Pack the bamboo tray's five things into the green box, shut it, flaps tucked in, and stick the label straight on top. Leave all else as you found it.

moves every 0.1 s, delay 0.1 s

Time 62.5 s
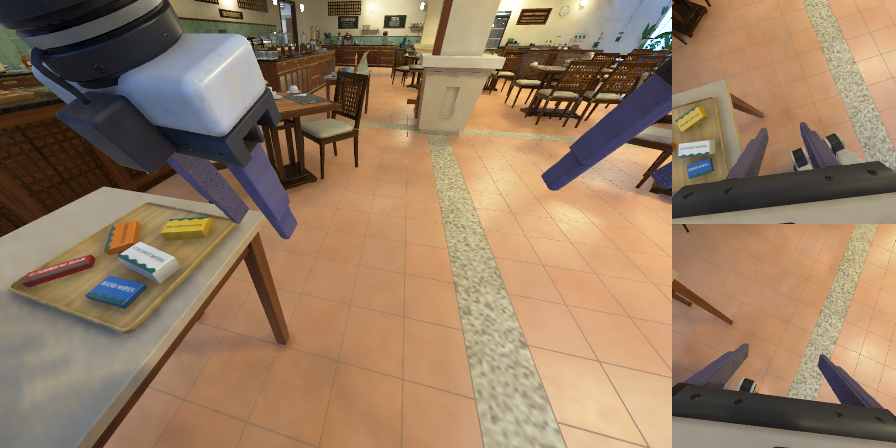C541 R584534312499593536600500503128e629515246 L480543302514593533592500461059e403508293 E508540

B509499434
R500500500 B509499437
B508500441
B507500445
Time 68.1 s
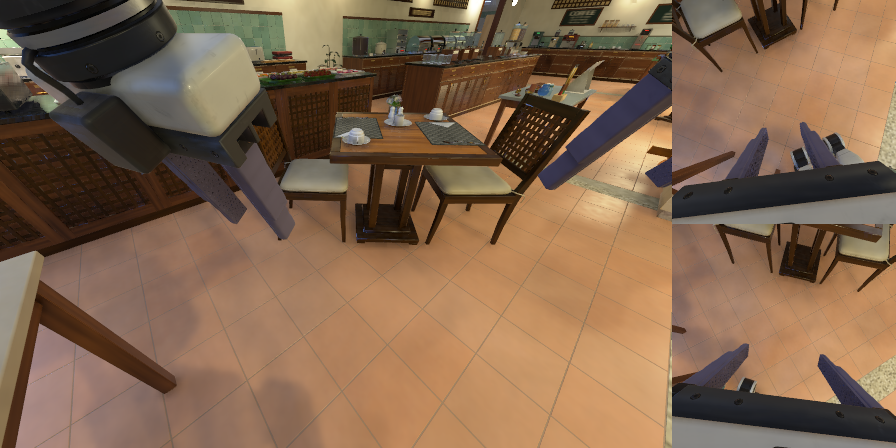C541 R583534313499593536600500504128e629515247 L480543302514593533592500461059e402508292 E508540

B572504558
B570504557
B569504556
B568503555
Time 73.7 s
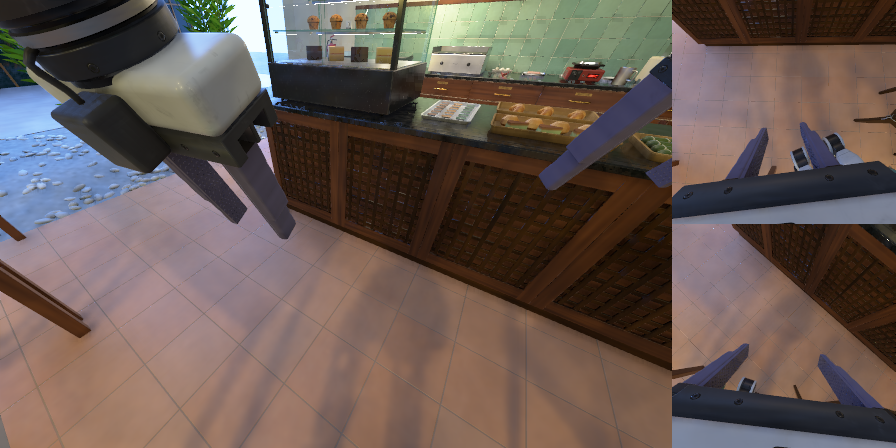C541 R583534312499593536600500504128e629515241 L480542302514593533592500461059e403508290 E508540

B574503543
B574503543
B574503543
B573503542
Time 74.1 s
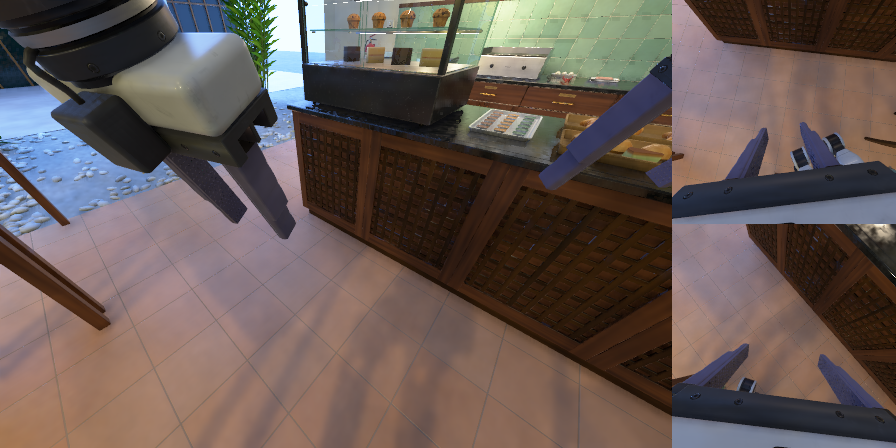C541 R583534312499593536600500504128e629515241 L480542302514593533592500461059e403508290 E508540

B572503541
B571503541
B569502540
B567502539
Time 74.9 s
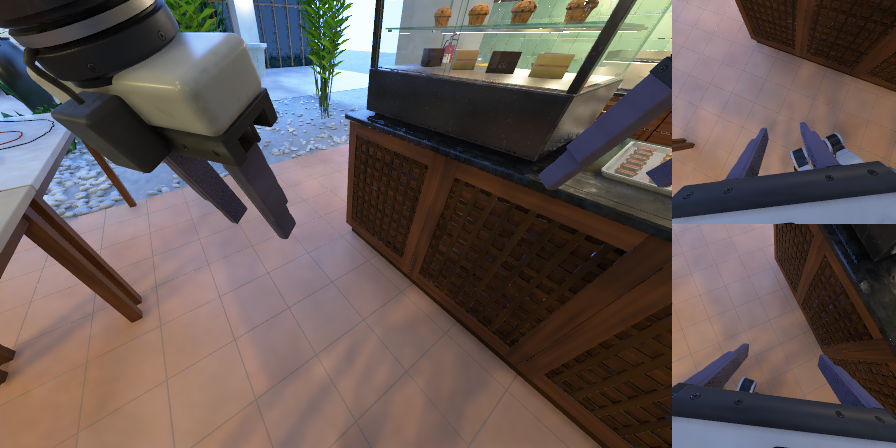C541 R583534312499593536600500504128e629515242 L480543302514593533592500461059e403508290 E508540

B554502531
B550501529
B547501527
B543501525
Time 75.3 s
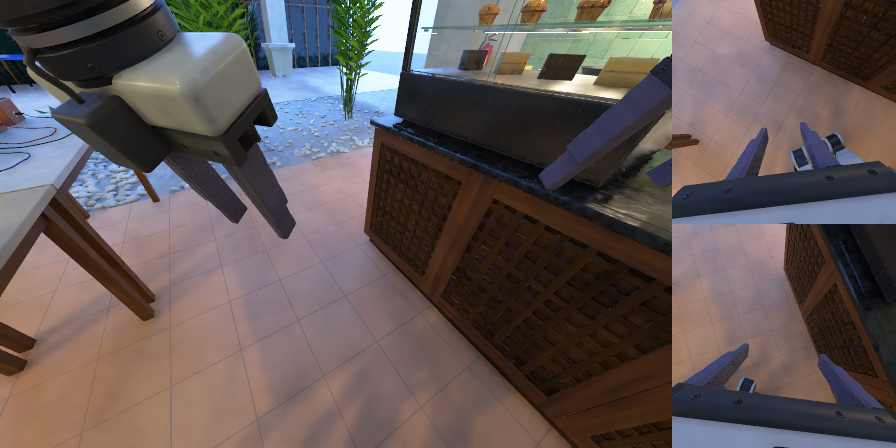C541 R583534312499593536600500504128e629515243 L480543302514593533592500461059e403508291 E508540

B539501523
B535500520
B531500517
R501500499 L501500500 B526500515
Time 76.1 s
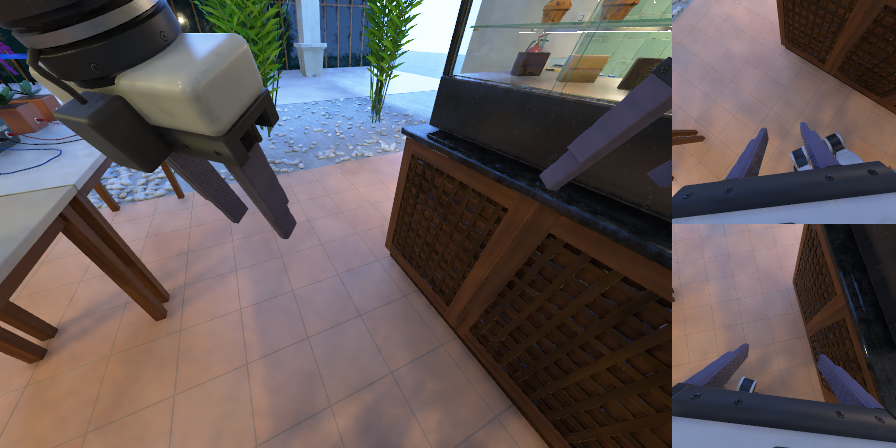C541 R584534312499593536600500504128e629515245 L480543302514593533592500461059e403508292 E508540

hold
hold
hold
hold
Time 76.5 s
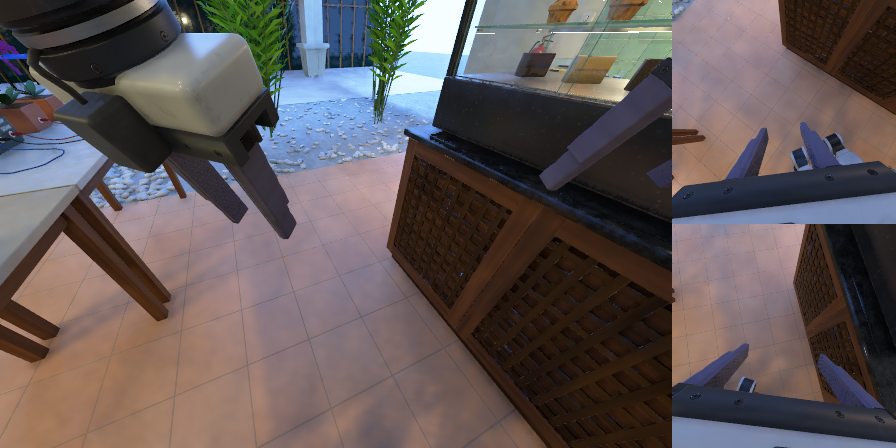C541 R584534312499593536600500504128e629515247 L480543302514593533592500461059e403508293 E508540

hold
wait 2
B502500502
B505500507
B509500513
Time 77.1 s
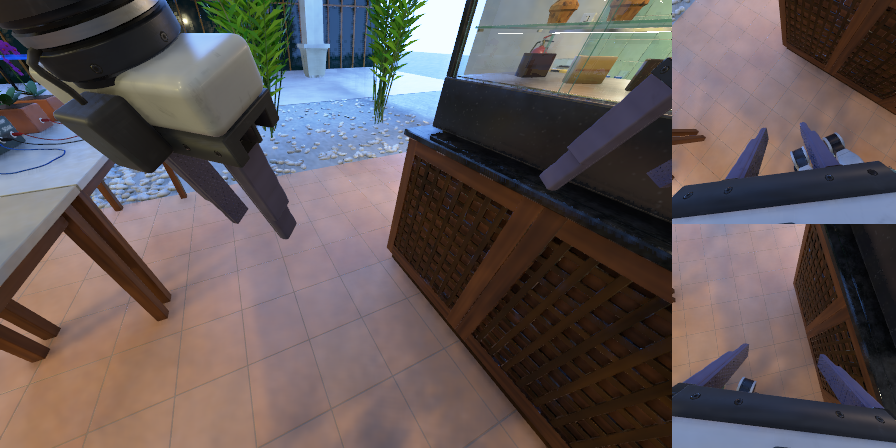C541 R584534312499593536600500504128e629515246 L480542302514593533592500461059e403508293 E508540

B513500519
B517500524
B521501529
R499500501 B524501535
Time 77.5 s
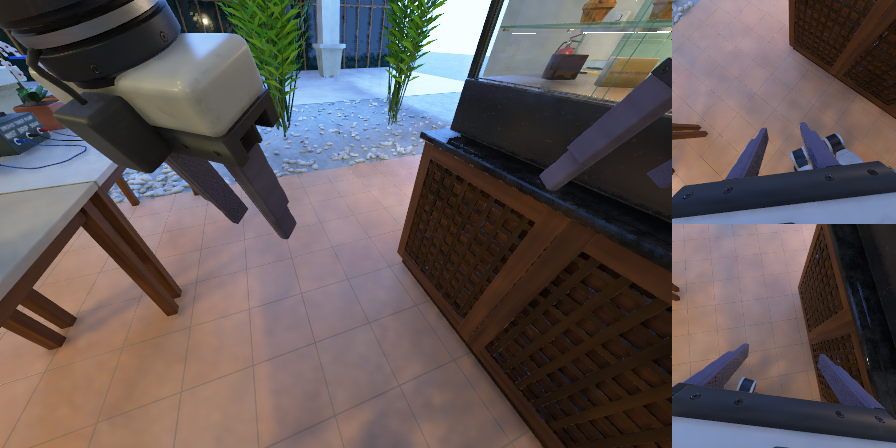C541 R584534312499593536600500504128e629515244 L480542302514593533592500461059e403508292 E508540

B527501540
L499500500 B531501545
B535502549
B538502554
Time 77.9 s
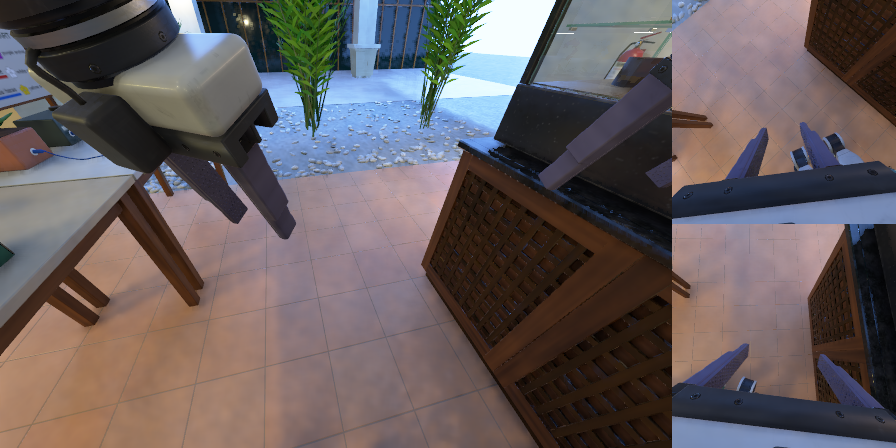C541 R583534312499593536600500504128e629515243 L480542302514593533592500461059e404508292 E508540

B540502558
B543502562
B546503565
R499500501 B548503569
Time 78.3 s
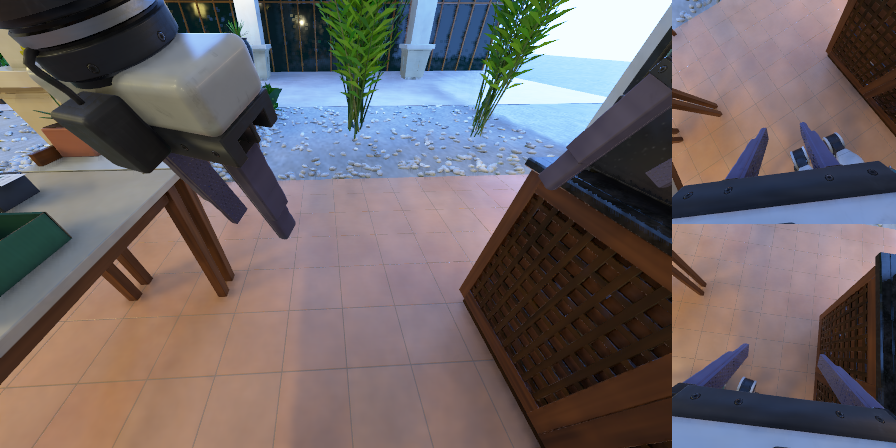C541 R583534312499593536600500504128e629515241 L480542302514593533592500461059e404508292 E508540

R499500501 B550503572
B552504575
B554504578
B555504580
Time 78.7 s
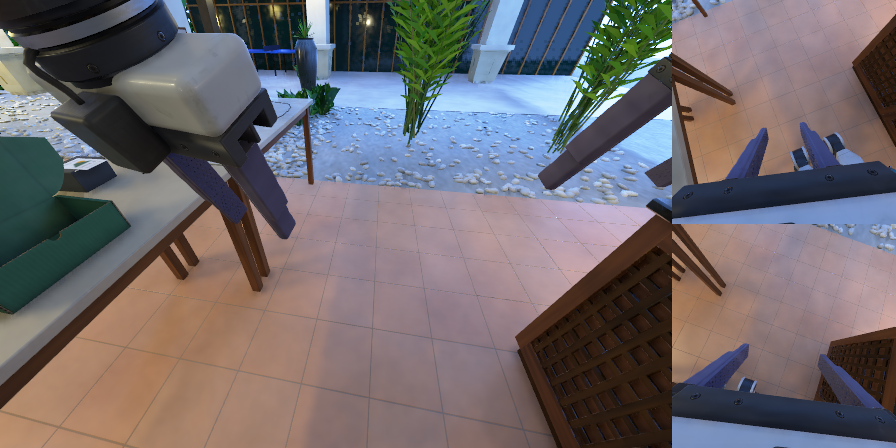C541 R583534313498593536600500504128e629515240 L480542302514593533592500461059e404508292 E508540

L499500500 B557504582
B558505583
B558505584
R499500500 B559505584
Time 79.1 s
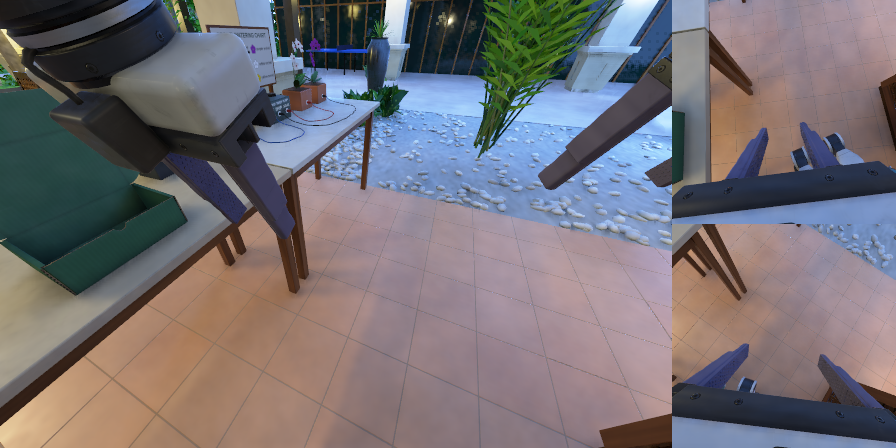C541 R583534313498593536600500504128e629515240 L480542302514593533592500461059e404508292 E508540

B559504585
B559504585
B559505585
B558505584
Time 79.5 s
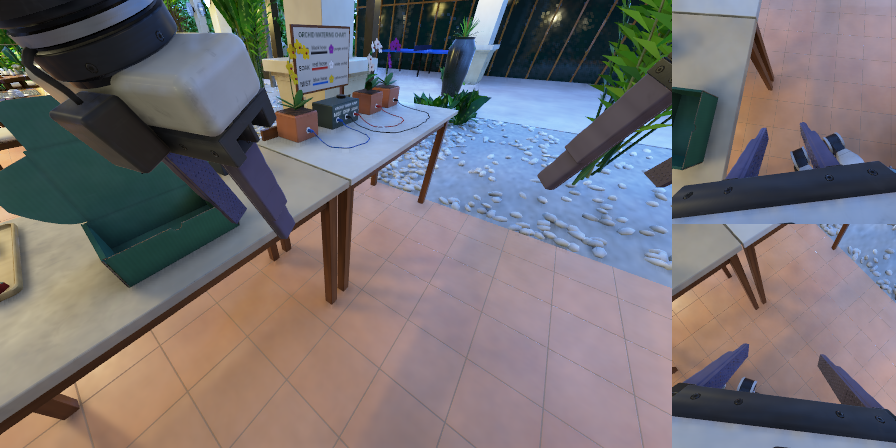C541 R583534313498593536600500504128e629515240 L480542302514593533592500461059e404508292 E508540

B557504583
B556504581
B555504579
B554504577
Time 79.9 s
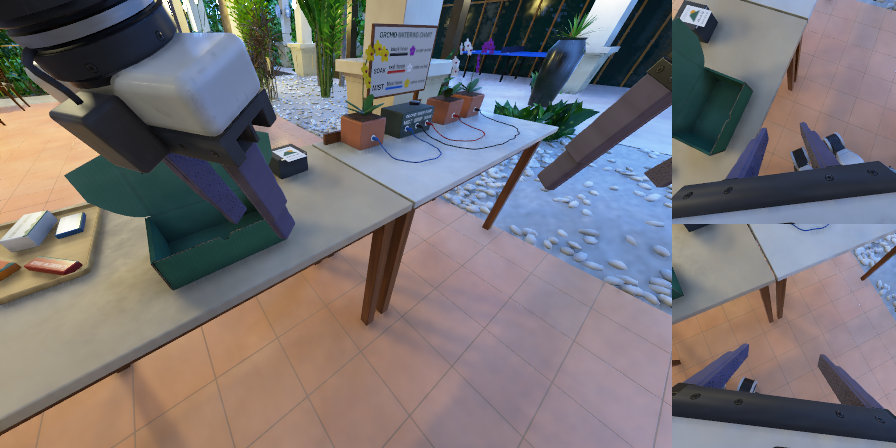C541 R583534313498593536600500504128e629515240 L480542302514593533592500461059e404508292 E508540

B552504575
B550503572
B547503568
B545502565
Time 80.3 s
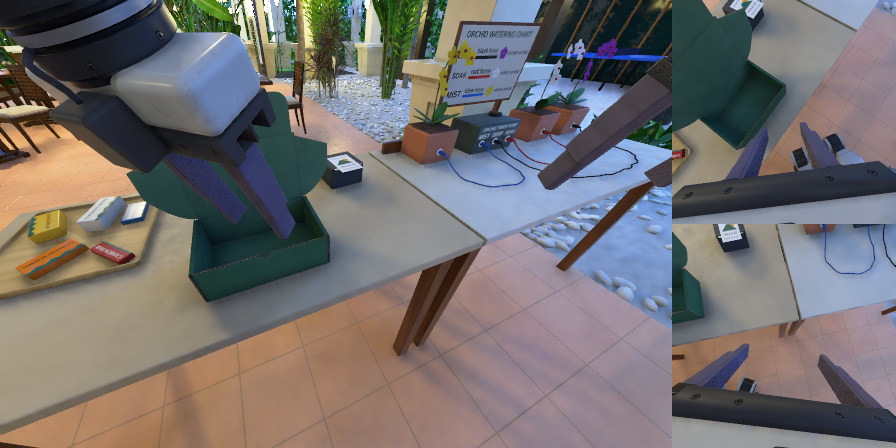C541 R583534313499593536600500504128e629515241 L480543302514593533592500461059e404508292 E508540

B542502561
B540502557
B537502553
L500500500 B534502548
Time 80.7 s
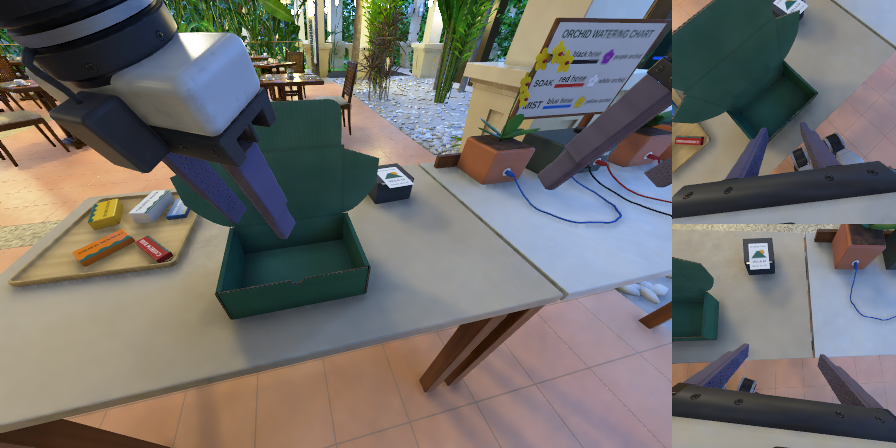C541 R583534313499593536600500504128e629515242 L480542302514593533592500461059e403508292 E508540

B530501543
R501500499 B527501538
B523501534
B519500529
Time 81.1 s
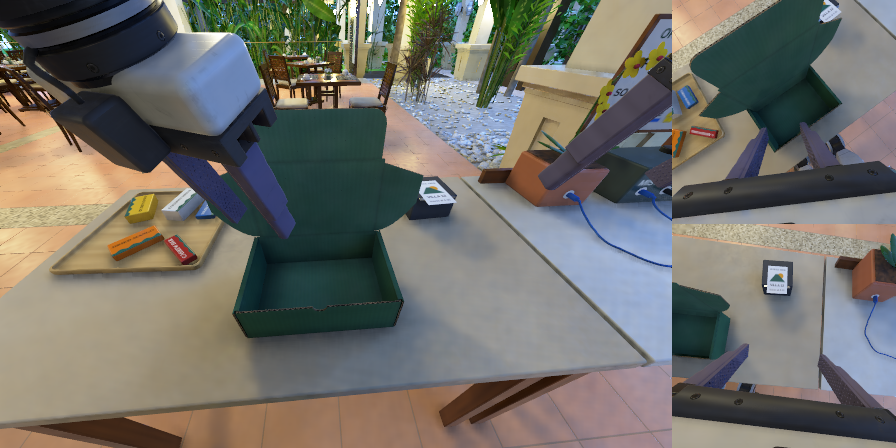C541 R583534312499593536600500504128e629515244 L480542302514593533592500461059e403508292 E508540

B516500523
L501500499 B512500517
R501499499 L501500500 B508500511
B504500506
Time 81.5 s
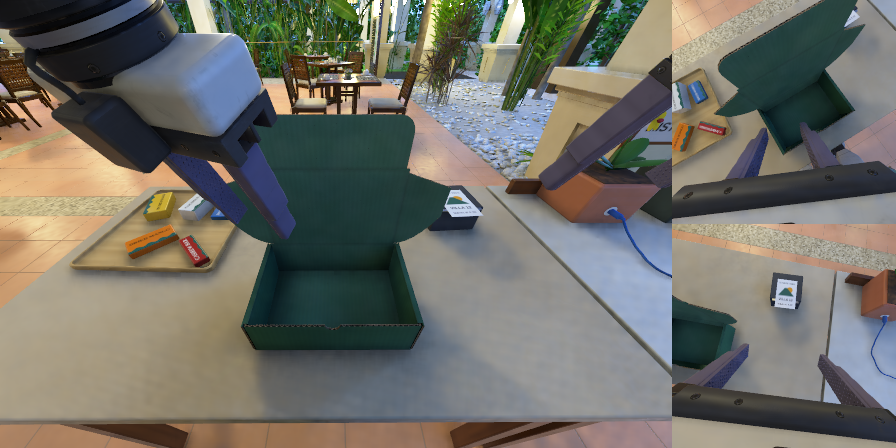C541 R583534312499593536600500504128e629515246 L480543302514593533592500461059e403508292 E508540

hold
hold
hold
L479500508497498501500e480500486
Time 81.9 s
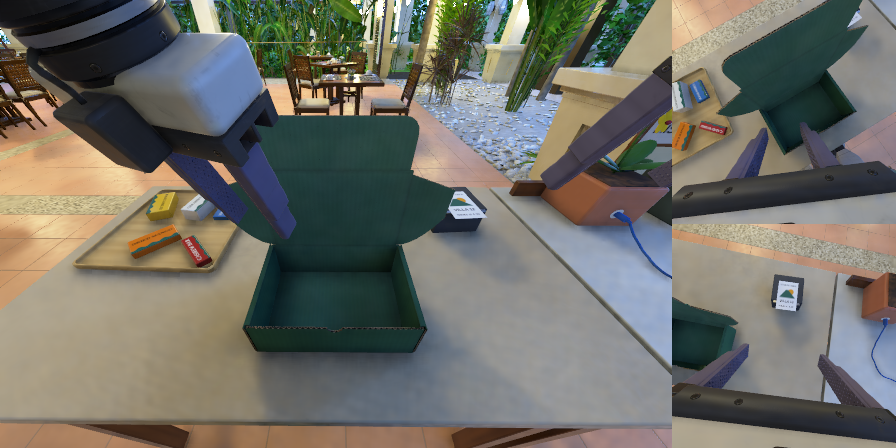C541 R584534312499593536600500504128e629515247 L480543302514593533592500461059e402508292 E508540

L459501516494495502500e464501473
L450501519493494502500e464507473
L451500519494495502500e471509476
L453500520494495502500e476511480
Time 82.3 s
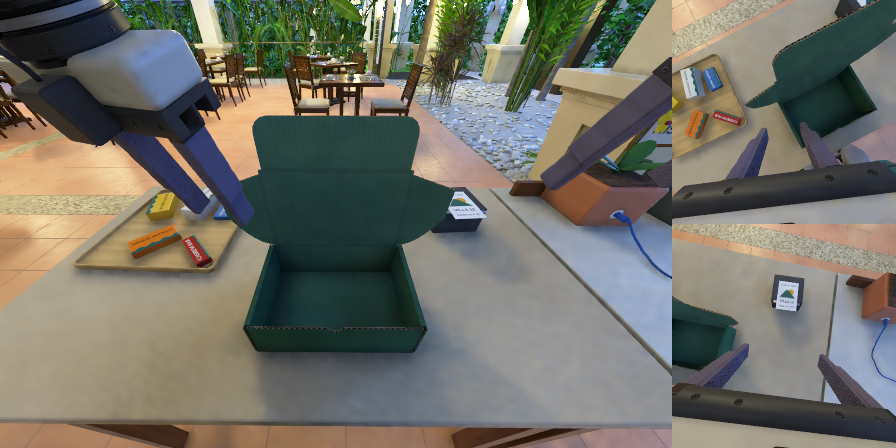C541 R584534312499593536600500504128e629515247 L463543309510596526594499467059e391509284 E508540

L453502520494494503500e481508482
L457505523495494503500e486505485
L462507526497495502500
L469512530499495502500
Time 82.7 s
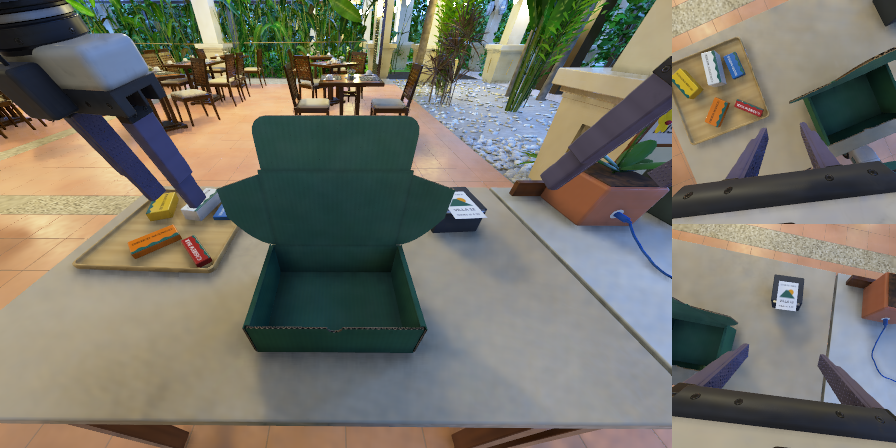C541 R584534312499593536600500504128e629515247 L444544318506598518597499475059e382513276 E508540

L474517534501494501500
L481521538503494501500
L485525542504494501500
L489526544505495500500
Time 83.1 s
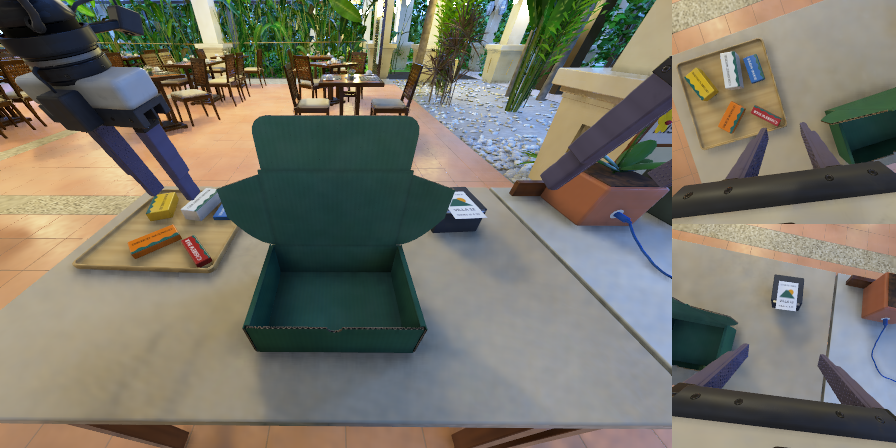C541 R584534312499593536600500504128e629515247 L433552334503598519599500483059e380518275 E508540

L490527545505495500500
L490527545505495500500e505506509
L490527545506495500500
L491527545506494499500
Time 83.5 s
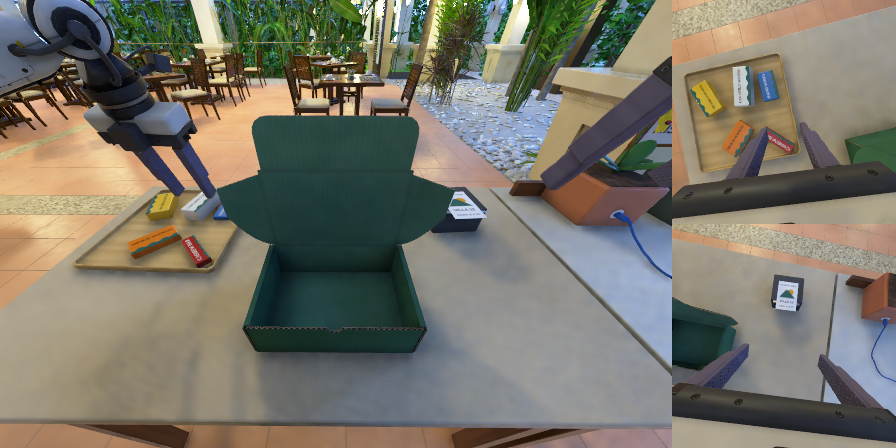C541 R584534312499593536600500504128e629515247 L428564353502597525600501491059e382522279 E508540

L491527545506494499500
L491527545506495500500
L491525541506495500500
L495516526
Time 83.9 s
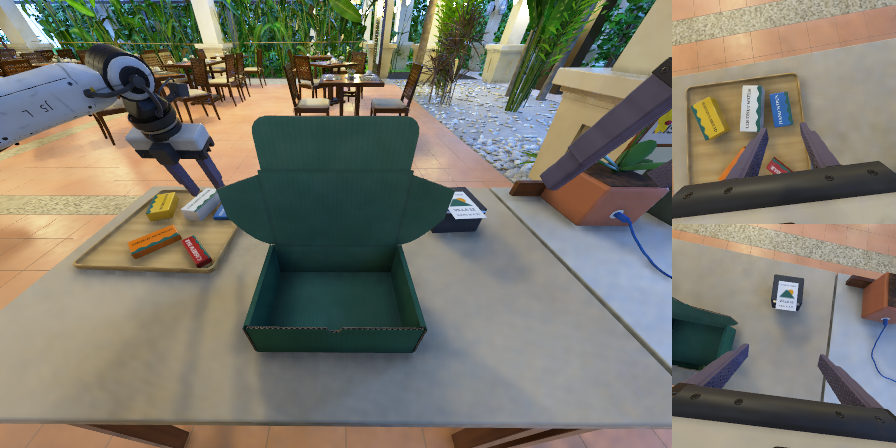C541 R584534312499593536600500504128e629515247 L423576372500595532600500499059e386525285 E508540

hold
L502499502
hold
L501502502
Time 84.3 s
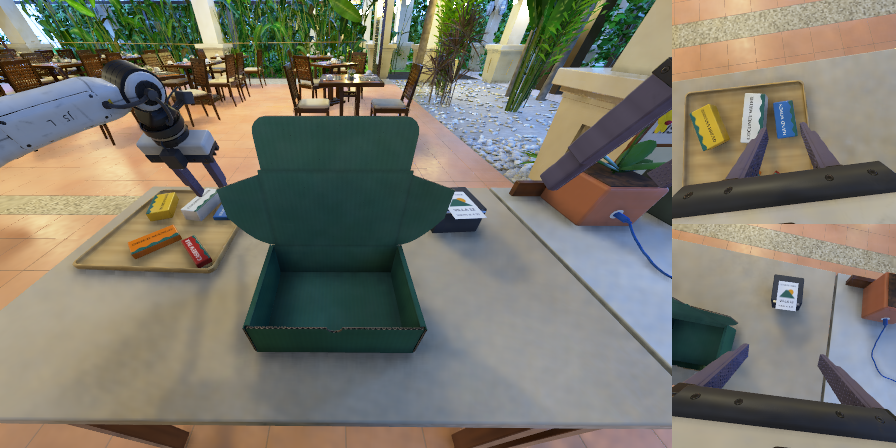C541 R584534312499593536600500504128e629515247 L422579376500594534600500501059e388527288 E508540

L502516506
L502530510
L501532511
L501527509
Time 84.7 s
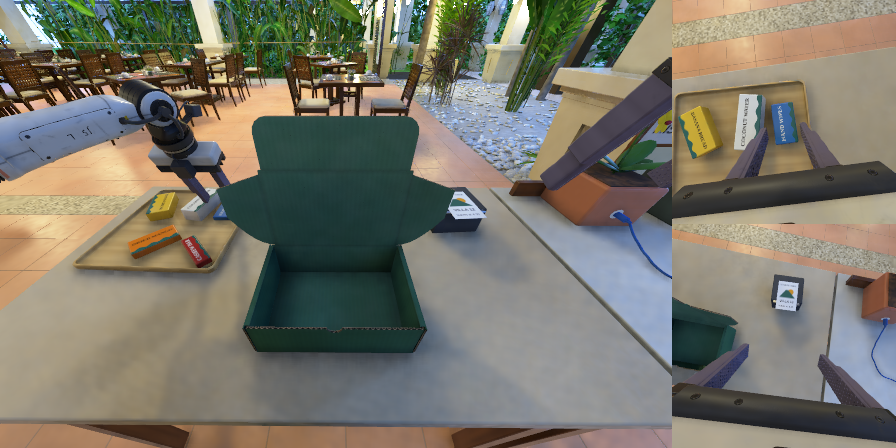C541 R584534312499593536600500504128e629515247 L423587379499594534600500501059e389529289 E508540

L501522508
L500518507
L500511504
hold
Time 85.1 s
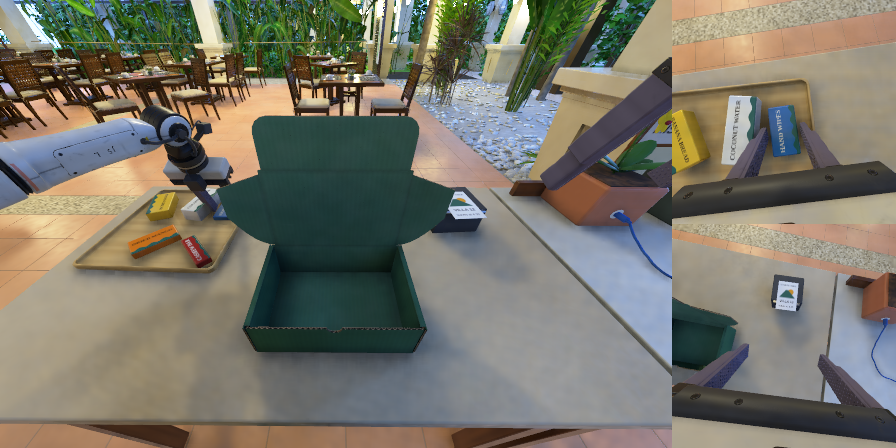C541 R584534312499593536600500504128e629515247 L423596382500594534600500501059e391533291 E508540

hold
L500500500500500500483
hold
hold
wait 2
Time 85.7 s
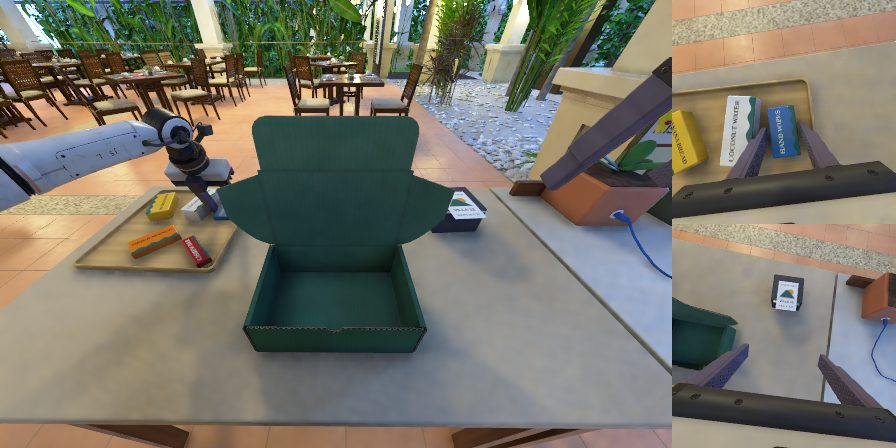C541 R584534312499593536600500504128e629515247 L423596382500594534600500501056e391534291 E508540

hold
hold
L500500500500500500493
L500500500500500500504
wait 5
L500484498
L500468495
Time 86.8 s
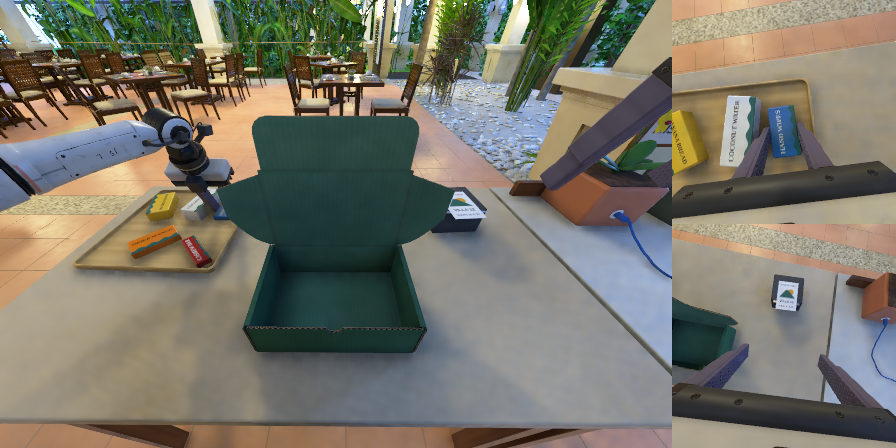C541 R584534312499593536600500504128e629515247 L423596382499594534600500501049e391534291 E508540

L501460489
L502461481
L503469467
L506478455
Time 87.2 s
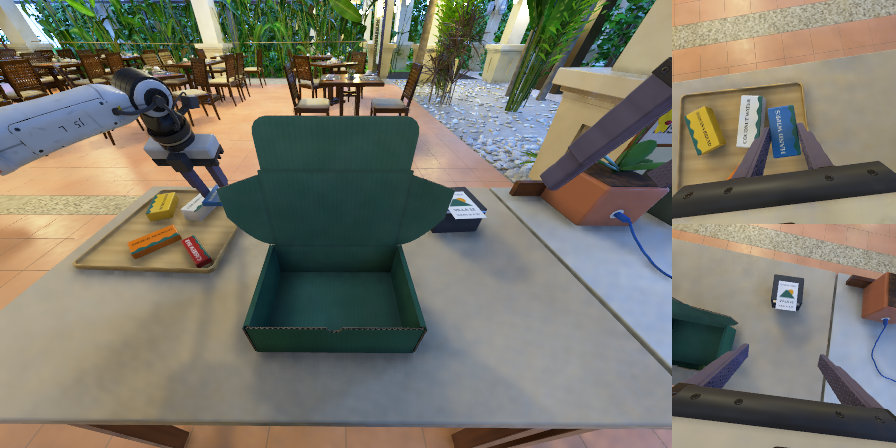C541 R584534312499593536600500504128e629515247 L423579376500594535600500501049e389529288 E508540

L507484450
L507487449
L508490449e483498476
L510493448e485499477
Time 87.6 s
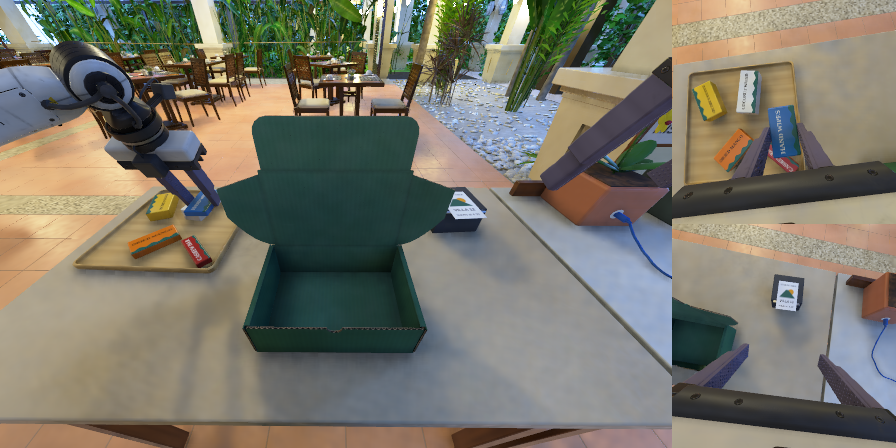C541 R584534312499593536600500504128e629515247 L427572354499594535600500501049e379528278 E508540

L511496448e487502479
L512498448e489503481
L514499449e491502484
L516501451e494500488
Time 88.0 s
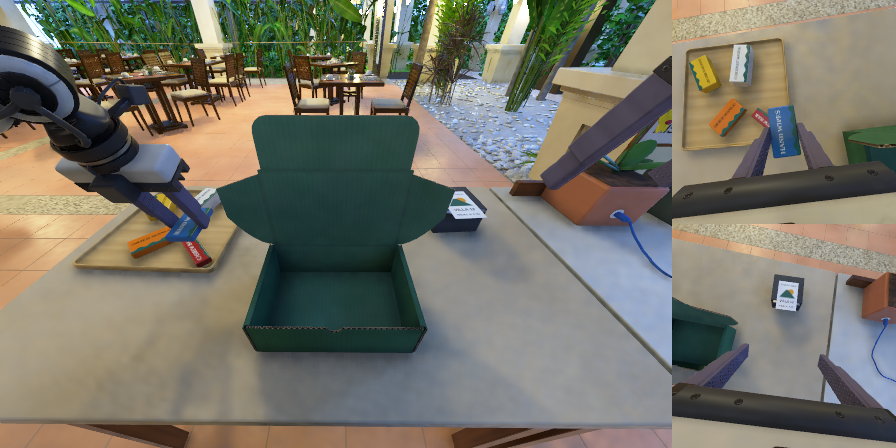C541 R584534312499593536600500504128e629515247 L431570332499594535600500501049e373528268 E508540

L521501457
L527501464
L534500473
L540500482
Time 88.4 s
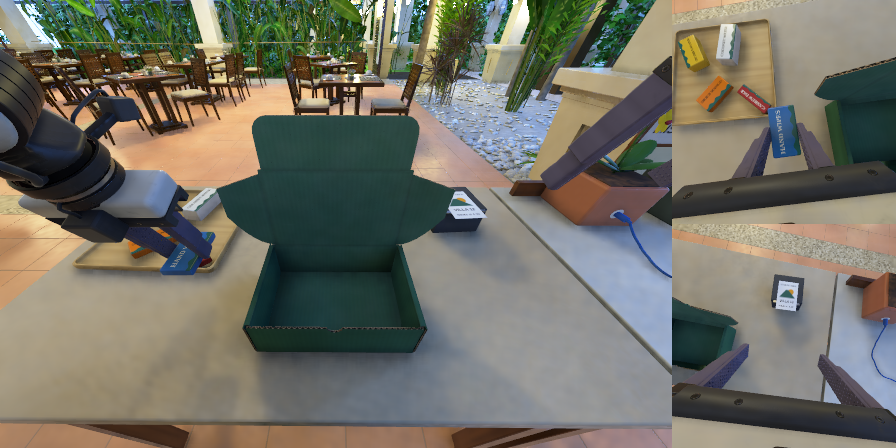C541 R584534312499593536600500504128e629515247 L442570314499594535600501501049e373527266 E508540

L547501490
L552501495
L553500499500501499500e545477539
L554500500e548478534
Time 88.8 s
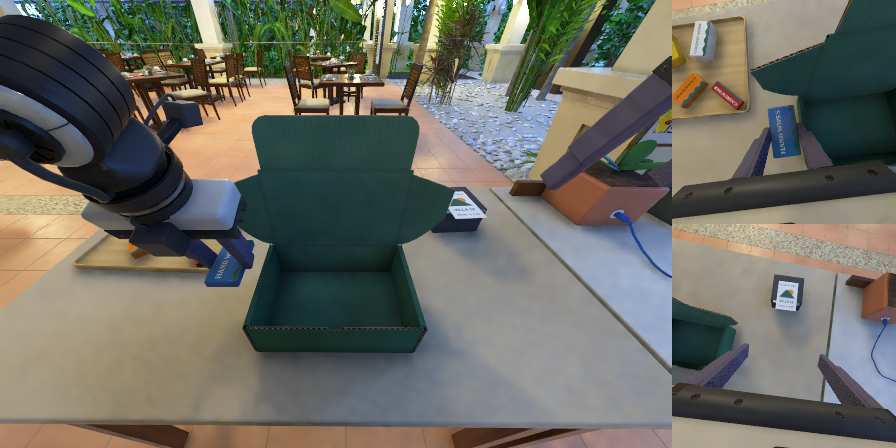C541 R584534312499593536600500504128e629515247 L462570311499594534600501501049e386518283 E508540

L554500500e551481530
L554500500
L553500500
L553500499
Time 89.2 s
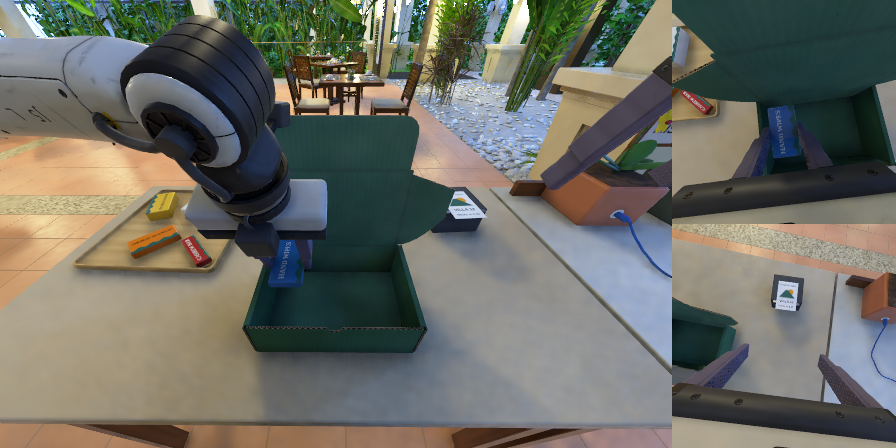C541 R584534312499593536600500504128e629515247 L486570311499594534600501500049e409509297 E508540

L554500500
L554500500
L553500500
L549500500
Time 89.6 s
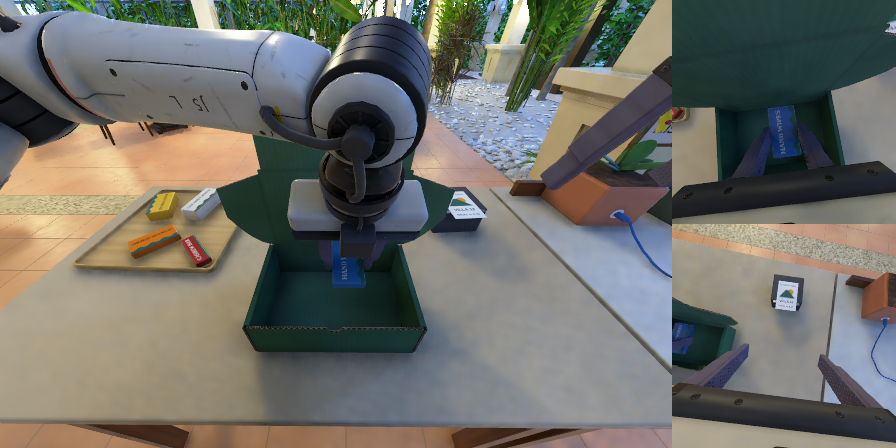C541 R584534312499593536600500504128e629515247 L509570310499594534600501501049e434506303 E508540

L531500501
hold
hold
L499499500
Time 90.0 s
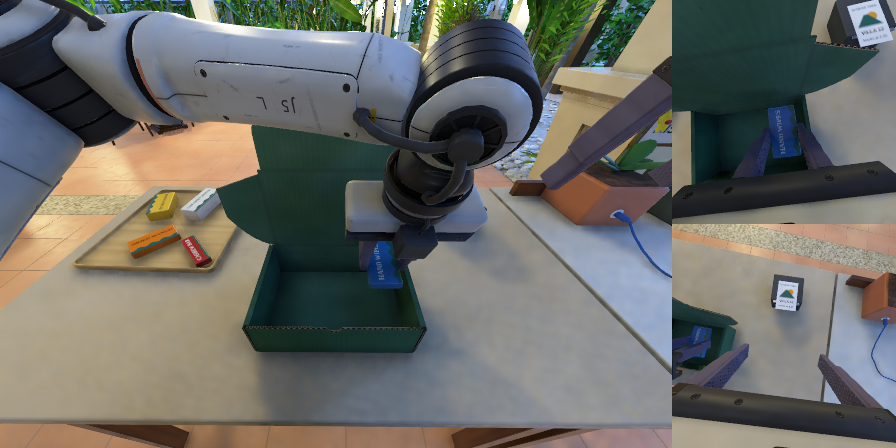C541 R584534312499593536600500504128e629515247 L520571311500594534600500500049e447506303 E508540

hold
hold
L499516500
L499532500e502511505
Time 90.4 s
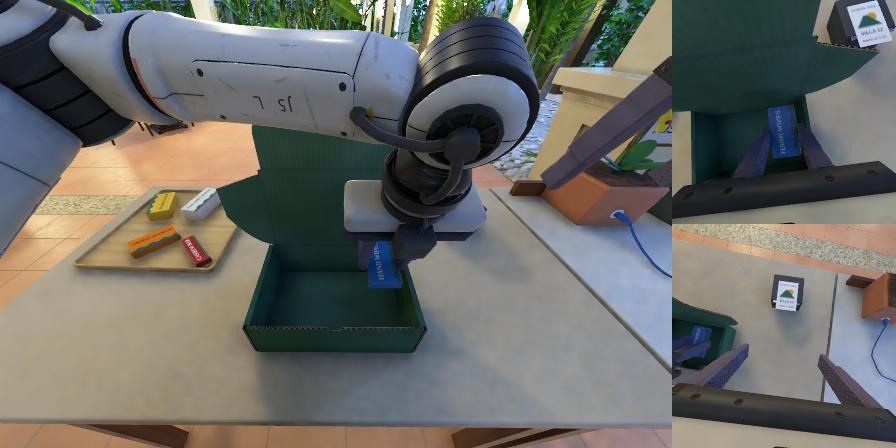C541 R584534312499593536600500504128e629515247 L520571311500594534600500500049e447506303 E508540

L500538501e503513505
L500536500
L500533500
L500529500
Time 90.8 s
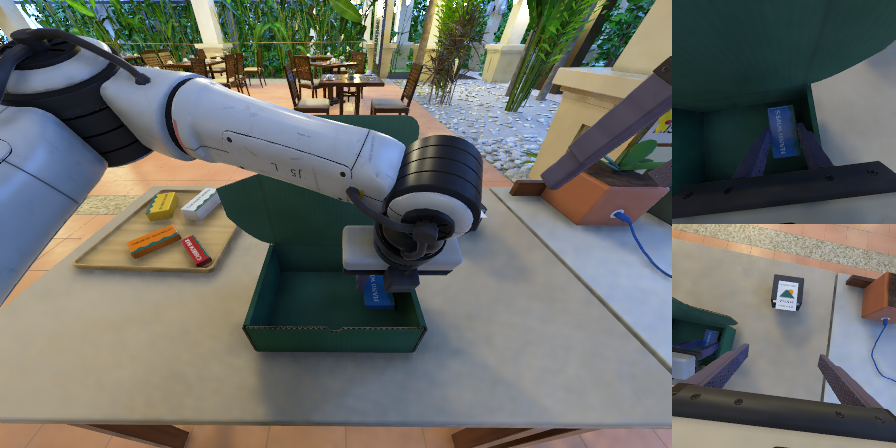C541 R584534312499593536600500504128e629515247 L520587310500594534600500500049e448512305 E508540

L500523500
L500516499500500500510
L500508500500500500509
hold
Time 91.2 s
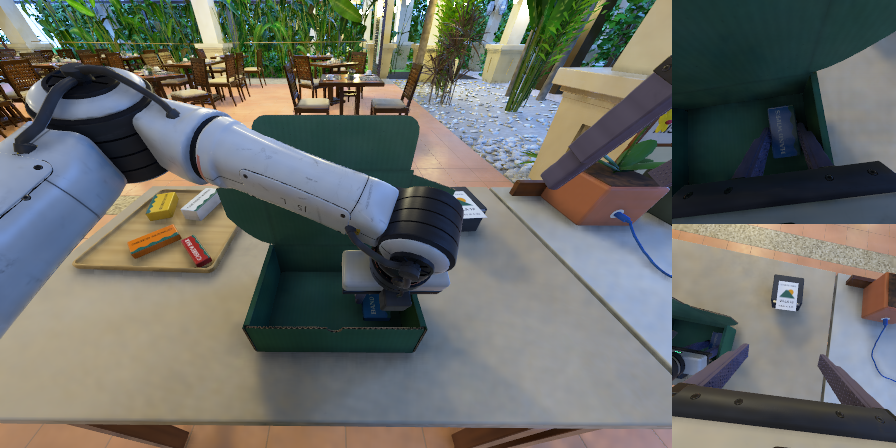C541 R584534312499593536600500504128e629515247 L520596310500594534600500500049e449517307 E508540

L500500500
hold
hold
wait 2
L500484500
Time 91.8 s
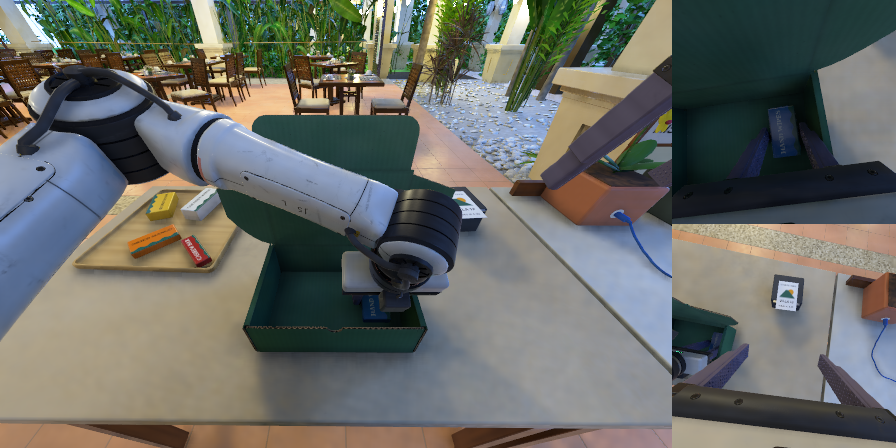C541 R584534312499593536600500504128e629515247 L520596311500594534600500500058e449517307 E508540

L500466500
L500454500
L498451500
L492455501
